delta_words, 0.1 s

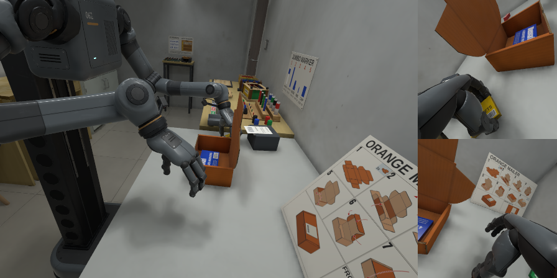R -41 328 405, 3 99 10, 90 2 -43, 79, tips 17 -1 124, 28 94 125, 6 94 125, -17 95 122. L 121 433 845, 0 100 0, -63 0 78, 46, tips 17 -15 124, 26 -78 125, 6 -77 125, -15 -76 121. Base. Camera 1249, 4 47 88, 100 -8 0

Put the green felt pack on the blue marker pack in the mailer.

R left 14 down 3 near 55 tipnear 1 cw 7 tipleft 1 open 1t500499500i500500500m500500500r500500500 L down 1 tipaway 0 close 15t501489499i499507499m500502499r500501500 B500500500
